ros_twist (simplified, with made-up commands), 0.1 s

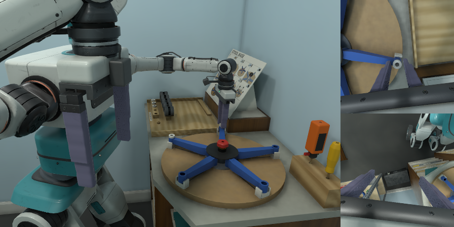R 300 -330 1122, 0 0 -100, 0 100 0, 128. L 485 401 862, 0 0 -100, -34 94 0, 35. Base. Camera 481 -667 1350, -20 90 -39, 98 22 0

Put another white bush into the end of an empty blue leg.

right_twist: {linear: {x: 0.000, y: 0.000, z: 0.000}, angular: {x: 0.00, y: 0.00, z: 0.00}}
right_gripper: {position: 0.128}
left_twist: {linear: {x: 0.000, y: 0.000, z: 0.000}, angular: {x: 0.00, y: 0.00, z: 0.00}}
left_gripper: {position: 0.038}
cmd_vel: {linear: {x: 0.000, y: 0.000}, angular: {z: 0.00}}
